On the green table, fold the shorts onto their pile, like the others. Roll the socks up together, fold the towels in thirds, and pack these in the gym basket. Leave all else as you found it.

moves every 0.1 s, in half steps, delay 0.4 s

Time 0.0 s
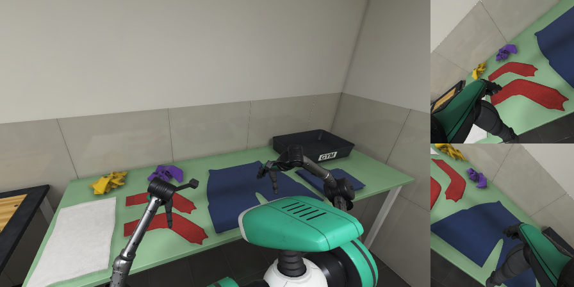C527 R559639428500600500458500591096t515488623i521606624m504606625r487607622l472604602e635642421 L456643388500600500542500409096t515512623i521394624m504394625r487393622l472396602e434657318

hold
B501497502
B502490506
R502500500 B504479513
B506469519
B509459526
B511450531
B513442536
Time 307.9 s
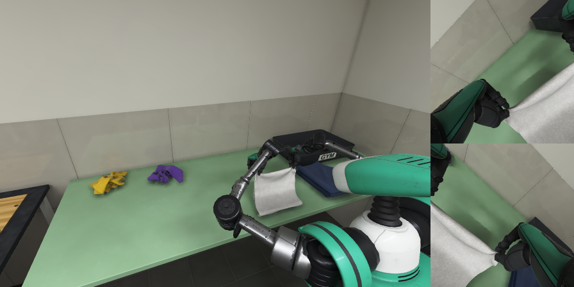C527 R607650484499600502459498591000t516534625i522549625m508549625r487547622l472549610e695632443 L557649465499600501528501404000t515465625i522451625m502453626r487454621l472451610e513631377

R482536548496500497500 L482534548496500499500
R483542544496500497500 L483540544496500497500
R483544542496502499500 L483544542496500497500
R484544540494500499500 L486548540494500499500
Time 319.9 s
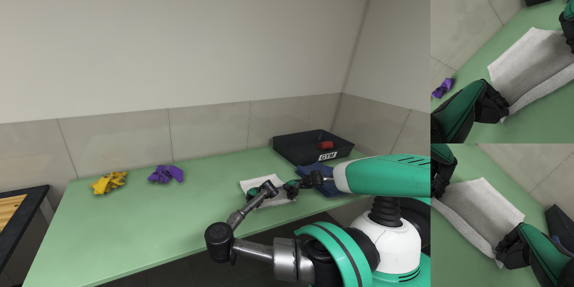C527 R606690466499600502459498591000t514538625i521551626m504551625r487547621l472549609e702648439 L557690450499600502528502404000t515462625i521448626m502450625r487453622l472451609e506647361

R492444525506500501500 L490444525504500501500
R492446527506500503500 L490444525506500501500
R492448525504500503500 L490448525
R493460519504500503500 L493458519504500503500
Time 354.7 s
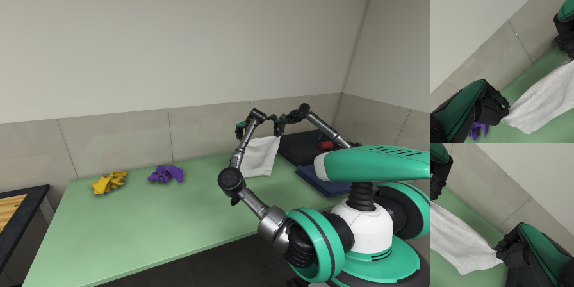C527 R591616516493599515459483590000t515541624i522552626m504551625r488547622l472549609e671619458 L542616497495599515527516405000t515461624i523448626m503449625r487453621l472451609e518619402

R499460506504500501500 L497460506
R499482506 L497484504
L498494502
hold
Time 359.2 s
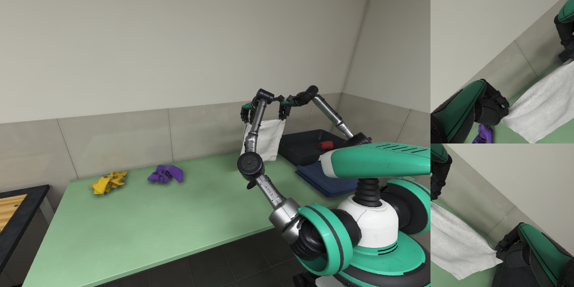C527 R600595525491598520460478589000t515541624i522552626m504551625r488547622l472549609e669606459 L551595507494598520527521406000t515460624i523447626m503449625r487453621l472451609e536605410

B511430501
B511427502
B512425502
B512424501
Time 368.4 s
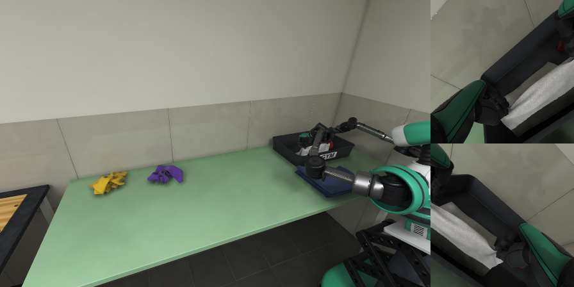C527 R706662582496600508459492591000t514541624i522552626m504551625r488547622l472549609e793640522 L658664564498600508528508404000t514460624i523448626m503449625r487453621l472451609e627640463

R489528529498502500500 L488526528498500500500e516498515
R489528529 L490526527
R489528529498500500500 L488526526
R488528528e474498500 L490526527500500500500
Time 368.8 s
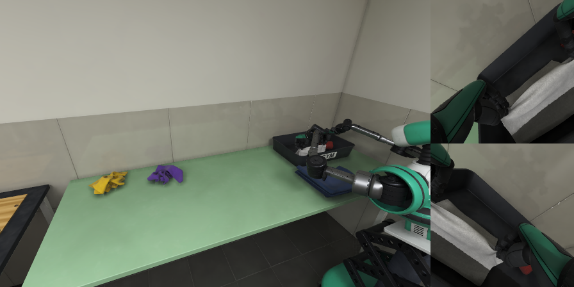C527 R704668588497600506458494591000t514541624i522552626m504551625r488547622l472549609e788642522 L656669570499600506528506404000t514460624i523448626m503449625r487453621l472451609e631641466

R488528528 L488526526498500500500
R488526528500500498500 L488526526
R488528528 L488526528498500500500
R487528530498500500500 L488526528
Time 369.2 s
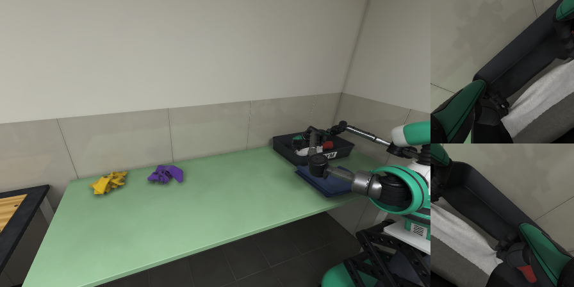C527 R702673594498600504459495591000t514541624i522552626m504551625r488547622l472549609e783643522 L654674575499600505528505404000t514460624i523448626m503449625r487453621l472451609e635641469

R489528531498500500500 L488526528498500500500
R488526528 L488526526
R488524526 L490524527
R491518521500502500500 L491518519500500500500
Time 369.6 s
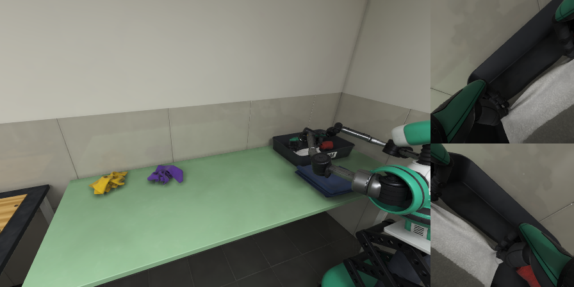C527 R699679600499600503458496591000t514541624i522552626m504551625r488547622l472549609e776643522 L651680581500600503528503404000t514460624i523448626m503449625r487453621l472451609e640641472

R496512514 L494510511
L497504506
R500502502
hold
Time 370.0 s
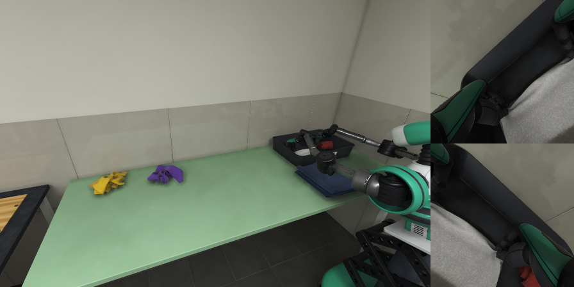C527 R697685605499600502458498591000t514541624i522552626m504551625r488547622l472549609e767643521 L649685587500600502528502404000t514460624i523448626m503449625r487453621l472451609e648641477

hold
hold
R500500502500500498500t505532484i497480491m500492496r499502500l500502500 L498500500498500502500t505469484i497519491m502508496r500498500l500498500
Rt502513494i498495497m500503499r499511501l498509501 Lt503487494i498504497m501497499r499489501l499493501
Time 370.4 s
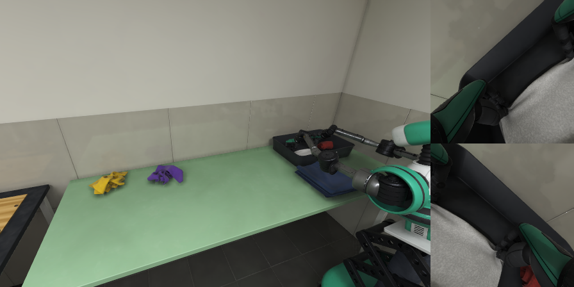C527 R696686606499600502459498591000t514541624i522552626m504551625r488547622l472549609e763642520 L649686587500600502528502404000t514460624i523448626m503449625r487453621l472451609e652640478

R500498502t501491499i499511500m500512500r499520500l499521501 L500498500t501509500i499488499m501488500r499480501l499482501
Rt501482500i500512499m501515500r500520500l500520500 L498496500t501517501i500484500m500484500r499477501l501483500
R500494500t502479501i500516499m500515500l501510499 L498494500t501520501i500484499m500484500r501487499l501487499
R500492498t500487501i500511499m500510500l501505499 L500492500t500511500i500491499m500492500l501493499
R500490500t500496500i500505500m500504500 L502490500t500503500i500498500l500495500
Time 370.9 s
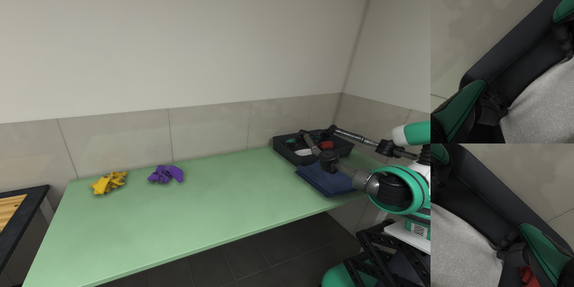C527 R696686607499600502459498591000t514541624i521553626m504552625r487551622l472552610e762642520 L649686587500600501528501404000t514460624i521446626m504447625r487450622l472448609e653640479

R500490500t500501500 L502488500
R498486500 L502484500l500499500
R498480500 L500480500
R500470498 L498470498502500500500
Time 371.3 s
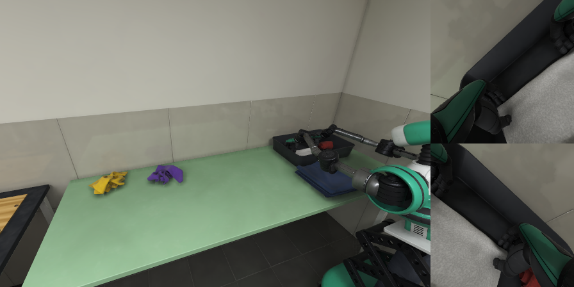C527 R696685607500600502459498591032t515522624i521570625m504570625r487570622l472570610e763641520 L648685588499600501528501404034t515478624i521429625m504429625r487429621l472430609e653640479

R503458494502500500500 L499460496504500501500
R505438493506500503500 L497440491508500503500
R508424487510500504500 L500422486510500504500
R510418475509500505500e555482513 L500418474510500504500
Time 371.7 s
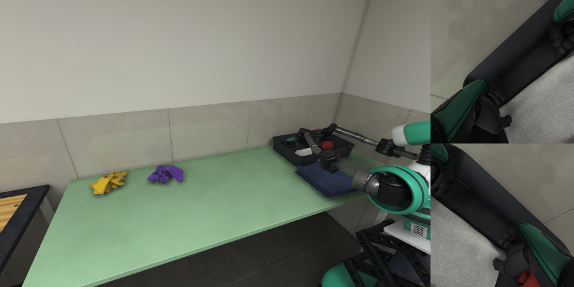C527 R696683607500600502459498591032t515523624i521571625m504571625r487571622l472572609e762640520 L648682588499600501528501404033t515477624i521429626m504429625r487429621l473427609e653638479

R512424459507500505500 L502424460508500501500e438484468
R516436446508500503500 L504436446508500501500
R520444436508500503500 L506444434508500501500
R521450430508500503500 L509452429508502503500
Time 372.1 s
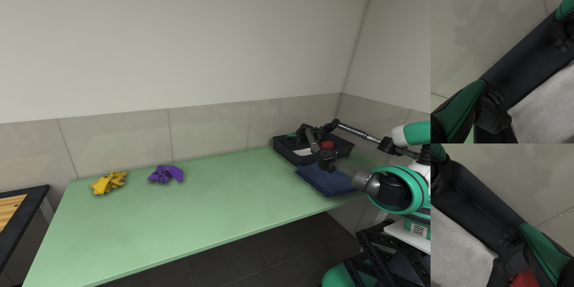C527 R697671606498600506459494591032t515523624i521571625m504571625r487571622l472572609e767638522 L648671587498600506528506404033t515477624i521429626m504429625r487429621l473427609e647636476

R521454432506500503500 L509454431506502501500
R514466448504498503500 L508466447504500501500
R509480467 L503480466
R504494486 L502492486500500500500
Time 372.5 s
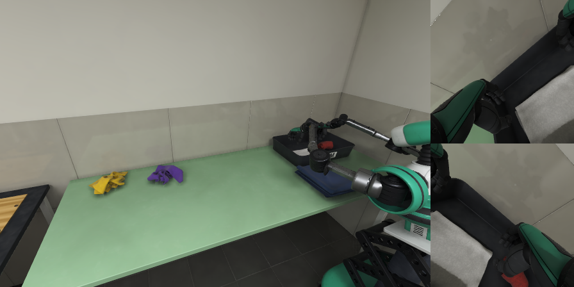C527 R700658596495599512459487590032t515523624i521571625m504571625r487571622l472572609e781636523 L649658577496599512528513405033t515477624i521429626m504429625r487429621l473427609e633635468

hold
hold
R500498498500500500500
hold
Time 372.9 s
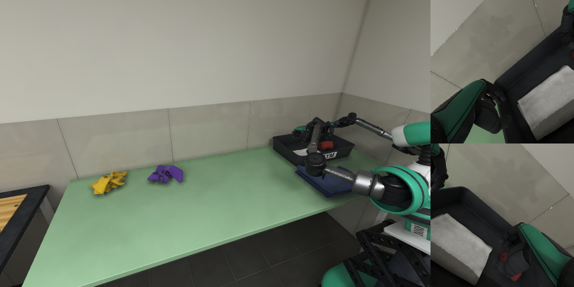C527 R703650586493598516459482590032t515523624i521571625m504571625r487571622l472572609e789636523 L650651566494598516528517406033t515477624i521429626m504429625r487429621l473427609e625635461

hold
hold
hold
B500502500
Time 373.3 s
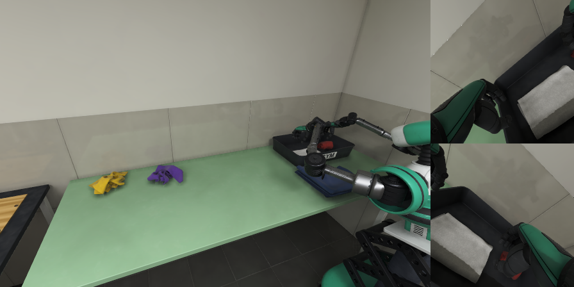C527 R703650585493599516459483590032t515523624i521571625m504571625r487571622l472572609e789636523 L650650566495599516528517405033t515477624i521429626m504429625r487429621l473427609e625635461

B500506500
B500512500
B500517500
L496500497 B500523500
B500527500
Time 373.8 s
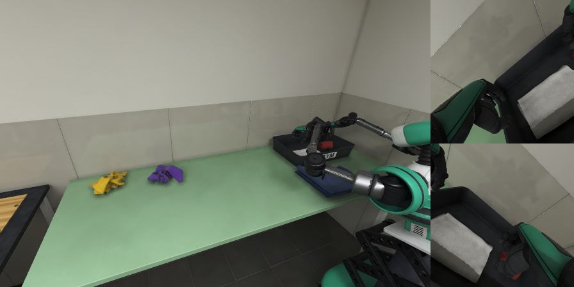C527 R703650585493599516459483590032t515523624i521571625m504571625r487571622l472572609e789636523 L650650566495599516528517405033t515477624i521429626m504429625r487429621l473427609e625635461

B500532500
B500537500
B500542499
B500546500
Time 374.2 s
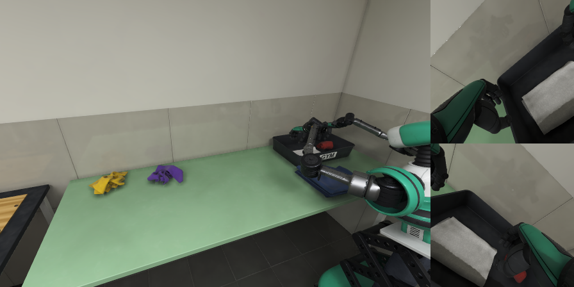C527 R696650582493599516459483590032t515523624i521571625m504571625r487571622l472572609e783636520 L643650563495599516528517405033t515477624i521429626m504429625r487429621l473427609e619635458

B501550500
B501554500
B500558499
B500561500
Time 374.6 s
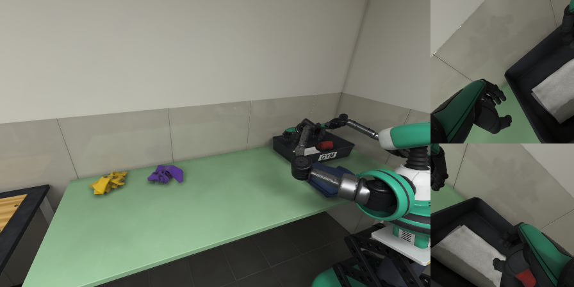C527 R681650577493599516459483590032t515523624i521571625m504571625r487571622l472572609e770636515 L628650557495599516528517405033t515477624i521429626m504429625r487429621l473427609e605635453

B500564500
B500567500
B500570500
B501573500
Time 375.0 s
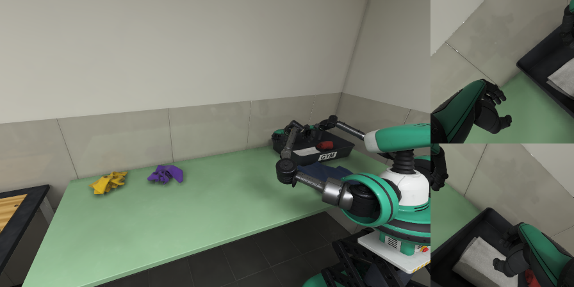C527 R661651569493599516459483590032t515523624i521571625m504571625r487571622l472572609e750636508 L608650550495599516528517405033t515477624i521429626m504429625r487429621l473427609e585635446

B501575500
B500576500
B500577500
B500578500
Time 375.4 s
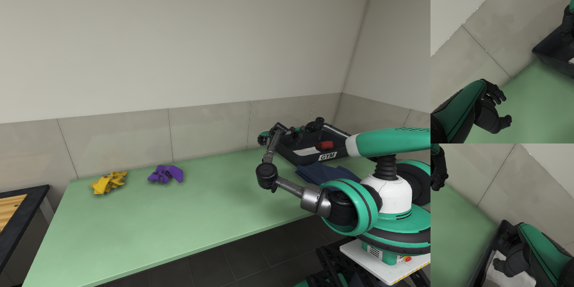C527 R635650559493599516459483590032t515523624i521571625m504571625r487571622l472572609e725636498 L582650540495599516528517405033t515477624i521429626m504429625r487429621l473427609e560635436

B500578499
B500579500
B501579500
B501578500
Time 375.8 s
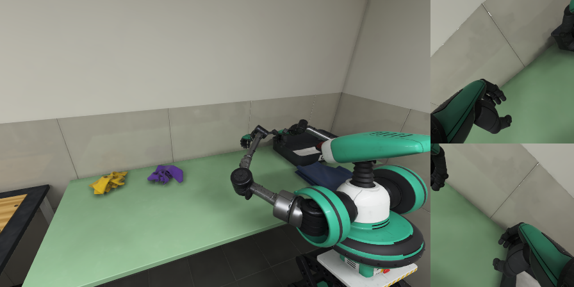C527 R606650548493599516459483590032t515523624i521571625m504571625r487571622l472572609e696636487 L553650529495599516528517405033t515477624i521429626m504429625r487429621l473427609e531635425

B500577500
B500577500
B500575499
B500573499
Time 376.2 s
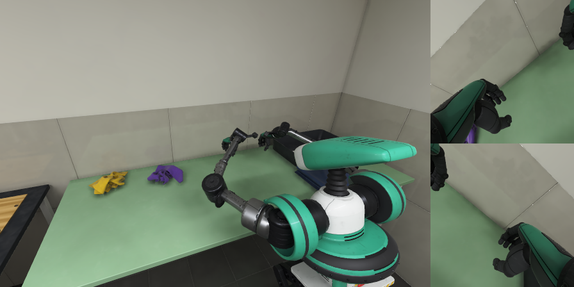C527 R576650537493599516459483590032t515523624i521571625m504571625r487571622l472572609e666636476 L523650517495599516528517405033t515477624i521429626m504429625r487429621l473427609e501635414

B500571500
B501569500
B501565500
B500562500
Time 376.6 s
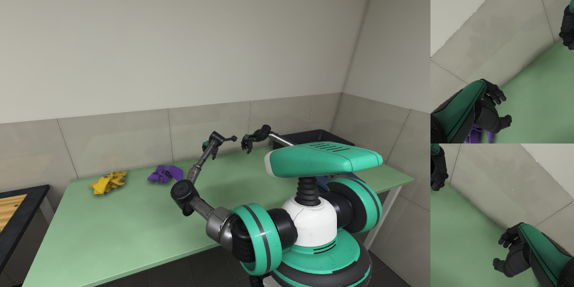C527 R547650526493599516460483590032t515523624i521571625m504571625r487571622l472572609e637636465 L494650506495599516527517405033t515477624i521429626m504429625r487429621l473427609e473635403

B500559500
B500556500
B500552500
B500548500
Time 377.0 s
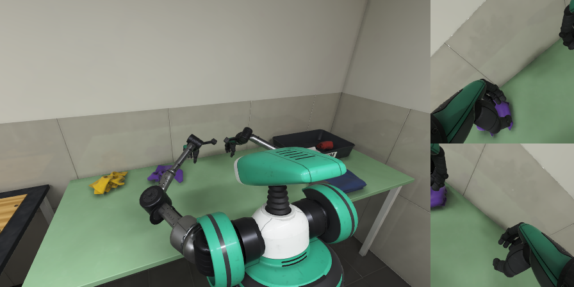C527 R521650516494599516459483590032t515523624i521571625m504571625r487571622l472572609e611636455 L468650497495599516527517405033t515477624i521429626m504429625r487429621l473427609e446635394

B500543500
B500539500
B500534500
B500529500
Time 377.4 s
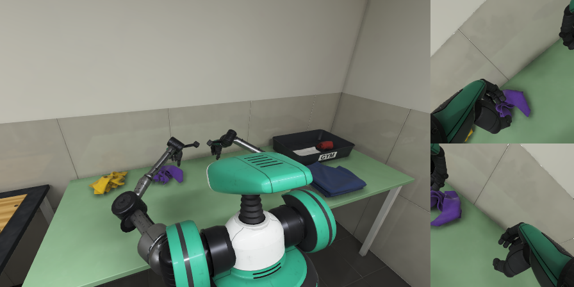C527 R501650508494599516459483590032t515523624i521571625m504571625r487571622l472572609e590636447 L448650489495599516527517405033t515477624i521429626m504429625r487429621l473427609e425635385

B500524500
B500520500
B501514500
B500509500
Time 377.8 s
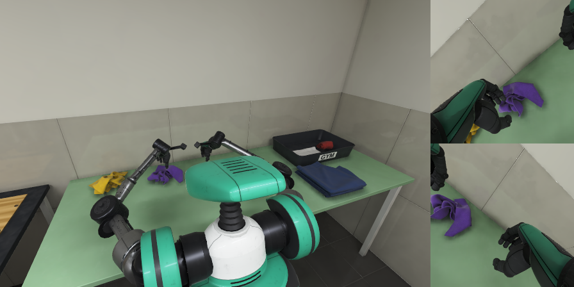C527 R487650503494599516460483590032t515523624i521571625m504571625r487571622l472572609e574636441 L433650484495599516527517405033t515477624i521429626m504429625r487429621l473427609e410635380

hold
hold
hold
hold
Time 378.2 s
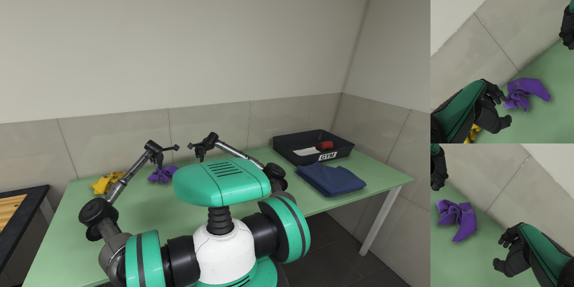C527 R480650500494599516459483590032t515523624i521571625m504571625r487571622l472572609e567636438 L426650481495599516527517405033t515477624i521429626m504429625r487429621l473427609e402635377

hold
hold
hold
hold
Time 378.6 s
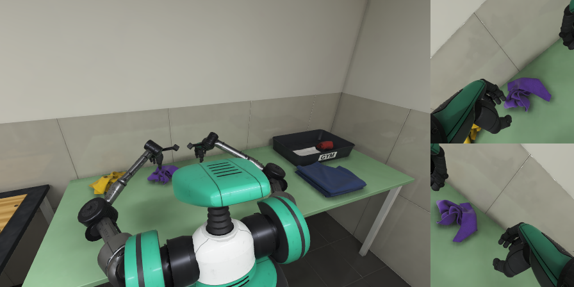C527 R480650500493599516460483590032t515523624i521571625m504571625r487571622l472572609e566636438 L427650481495599516527517405033t515477624i521429626m504429625r487429621l473427609e401635376

R488510500t500502500i500498500r500499500l500499500 L492498487500502500500
R474522500498500500500t500507499i500496499m500498500 L482496471500506500500
R453536501494500497500t500502500i500499500m500499500 L467494452498508500500
R443544501494500497500t500498500 L459494441498510500500
R437550502494500497500 L455494436498512500500
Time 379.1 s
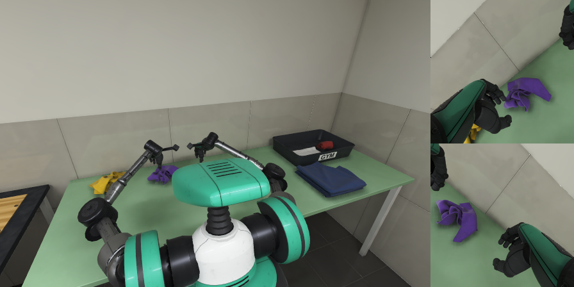C527 R479650500493599516460483590032t515523624i521571625m504571625r487571622l472572609e566636438 L426650481495599516527517405033t515477624i521429626m504429625r487429621l473427609e401635376

R437552502494500499500 L457494435496514499500
R437550502496500499500 L457492435496514499500
R439552501496500497500 L458492433496512497500
R441552501494500497500 L460492433498512498500
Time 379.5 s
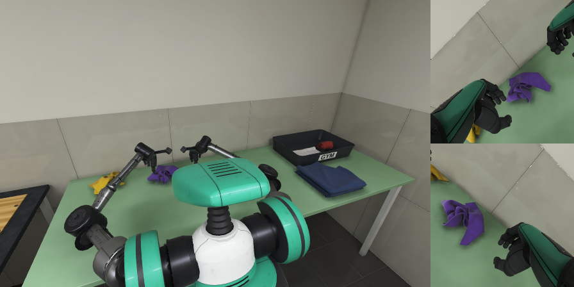C527 R470658501495599512459487590029t515525624i521569625m504569625r487570622l472572609e558637438 L420649471496599516522517404033t515477624i521429626m504429625r487429621l473427609e395636369

R445552502 L464494430498514500500e473494427
R459548504496500499500 L471494427500516500500
R473544504 L476492421502520500500
R481542505496500499500 L482494418502520498500
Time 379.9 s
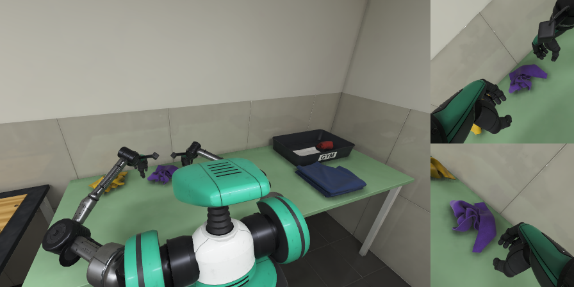C527 R457669501497600508459491591030t515524624i521569625m504569625r487570622l472572609e545640437 L411648458498599515513515402033t515477624i521429626m504429625r487429621l473427609e387637355

R483540503 L486494423502520498500
R488530502498500500500 L491496442502516500500
R494518501 L494498463500510500500
R500508502 L498498484
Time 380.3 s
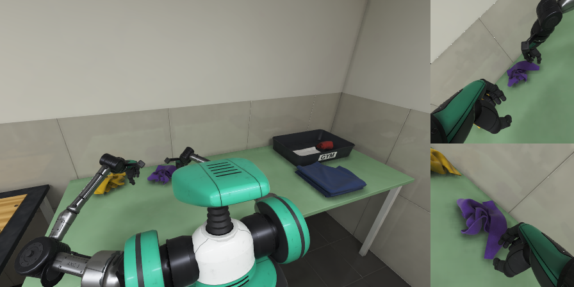C527 R450679502498600505459495591030t515524624i521569625m504569625r487570622l472572609e534642434 L405647443499599516501516401033t515477624i521429626m504429625r487429621l473427609e382637339

hold
hold
hold
hold
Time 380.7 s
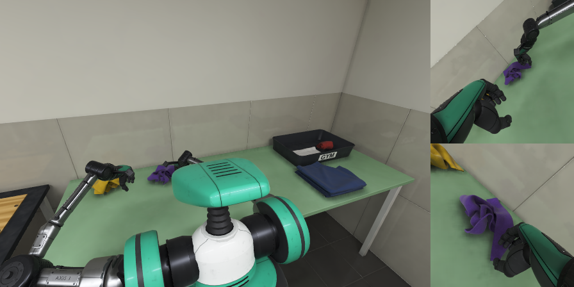C527 R447684502498600503459496591030t515524624i521569625m504569625r487570622l472572609e530643432 L404646432501598518492518402033t515477624i521429626m504429625r487429621l473427609e381635325

R499504504502500500500
R499510508504500501500
R500514510506502501500
R500512510508502503500
hold
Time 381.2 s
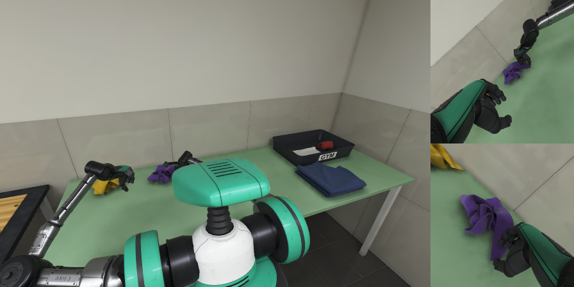C527 R448685502498600503459496591030t515524624i521569625m504569625r487570622l472572609e530644432 L404646432501599517492517402033t515477624i521429626m504429625r487429621l473427609e381635324

R500502502
hold
hold
R502500500
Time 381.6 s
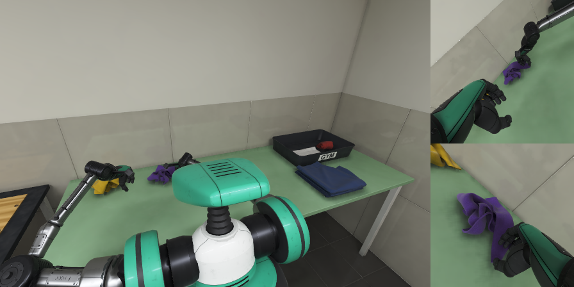C527 R447687505497600507460492591030t515524624i521569625m504569625r487570622l472572609e530645432 L404646432501599517492517402033t515477624i521429626m504429625r487429621l473427609e381635324

R502506500
R502512500
R500514500
R500510500
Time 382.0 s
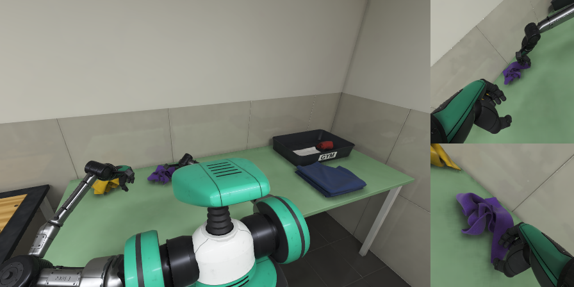C527 R447688505497600508460491591030t515524624i521569625m504569625r487570622l472572609e530645432 L404646432501599517492517402033t515477624i521429626m504429625r487429621l473427609e381635324

R500508500
R500508500
hold
Rt500501501
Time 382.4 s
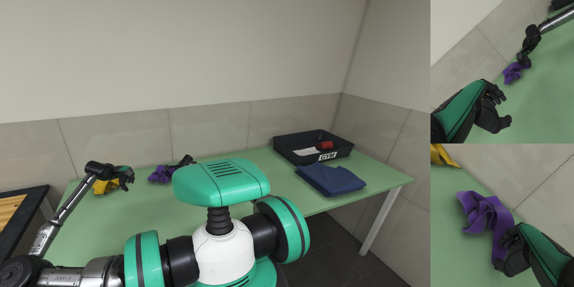C527 R447690505496600508460491591030t515524624i521569625m504569625r487570622l472572609e530646432 L404646432501599517492517402033t515477624i521429626m504429625r487429621l473427609e381635324

hold
hold
Ri500501500
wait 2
Rt500507499i500495500m500495500r500494500l500495500
hold
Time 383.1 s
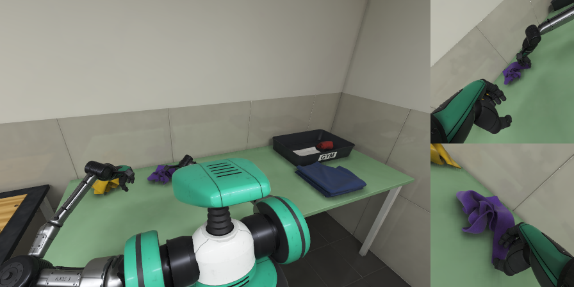C527 R447690505496600508460491591030t515525625i521569625m504569625r487570622l472572609e530646431 L404646432501599517492517402033t515477624i521429626m504429625r487429621l473427609e381635324

Ri500495500m500495500r500494500l500495500
Rt500503500i500495500m500495500r500494500l500494500
Rt500502500i500495500r500494500l500494500
Rt500503500i500494500m500496500r501494499l500494500
R502508500t500503500i500494500m500496500r501494499l500494500
Rt500504500i500494499m500496500r500494500l500494500
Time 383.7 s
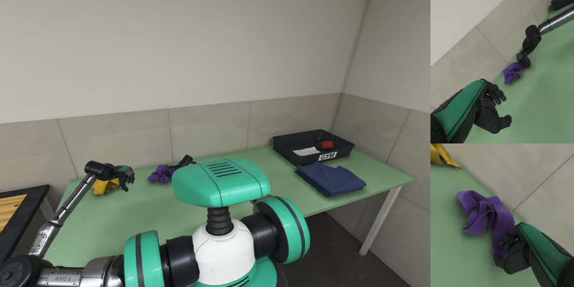C527 R447690505496600508459491591018t515531624i521564626m504564625r487563622l472566609e530646431 L404646432501599517492517402033t515477624i521429626m504429625r487429621l473427609e381635324

Rt500504500i500493499m500496500l500494500
Rt500504500m500496500r500495500l500494500
Rt500504500i500495500m500496501r500494500l501494500
Rt500505500i500494500m500496501
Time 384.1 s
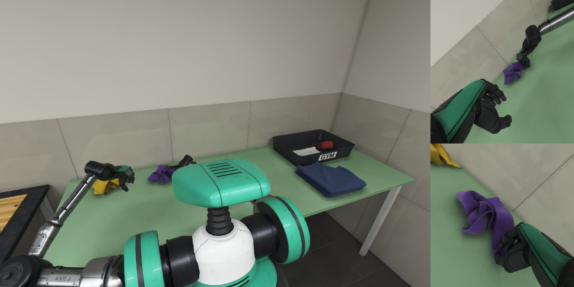C527 R447690505496600508459491591009t515534624i521558626m504559625r488555621l472558610e530646431 L404646432501599517492517402033t515477624i521429626m504429625r487429621l473427609e381635324

Rt500506500i500494499m500496501
Rt500508499i499494498m500494500
Rt500504499i499496499m500496500
Rt502519494i498489496m500496498
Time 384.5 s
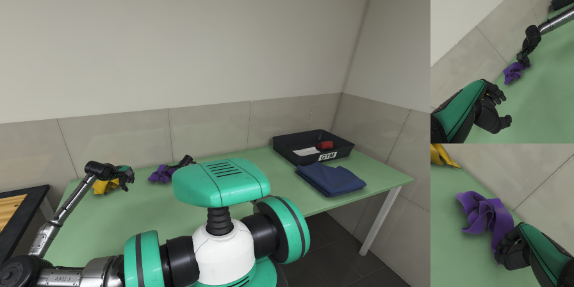C527 R447690505496600509459491591003t515536625i521553626m504555625r487549622l472550610e530646431 L404646432501599517492517402033t515477624i521429626m504429625r487429621l473427609e381635324

R502508498t504532486i498481492m500493495
Rt506542479i497476489m501490494
Rt506540479
hold
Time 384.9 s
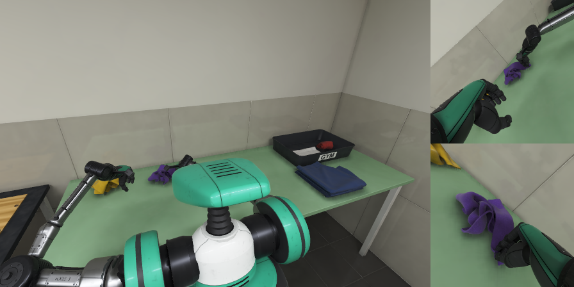C527 R447689505496600509459491591000t514536626i521552626m504552626r487547622l473549610e530646431 L404646432501599517492517402033t515477624i521429626m504429625r487429621l473427609e381635324

Rt506539479
R500508500
Rm500490495
hold
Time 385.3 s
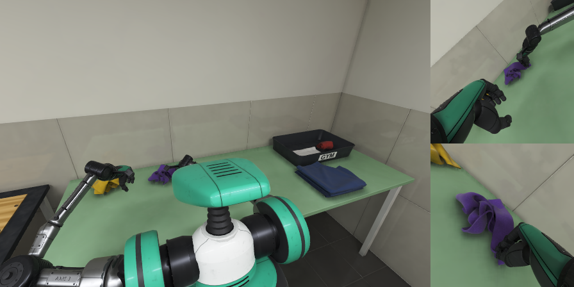C527 R447690505496600508459491591000t514539625i522550626m505551625r487547622l473549610e530646431 L404646432501599517492517402033t515477624i521429626m504429625r487429621l473427609e381635324

hold
Rt506539479
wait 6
R503498496
R503486494
R505468491
R506452489500498500500
R509446483
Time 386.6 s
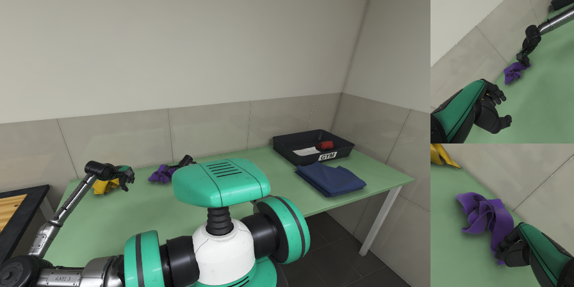C527 R447690505496600508460491591000t514539625i522550626m505551625r487547622l473549610e530646431 L404646432501599517492517402033t515477624i521429626m504429625r487429621l473427609e381635324

R511448479
R511450479
R511450479500500500500
R511450479
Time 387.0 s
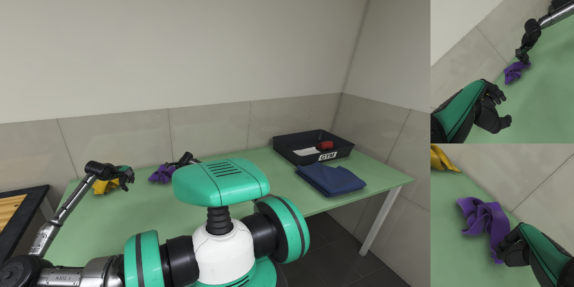C527 R448683503496600508459491591000t514540625i522550625m505551625r487547622l473549610e532645433 L404646432501599517492517402033t515477624i521429626m504429625r487429621l473427609e381635324

R511452479502500500500
R508464485
R505478491
R503490496
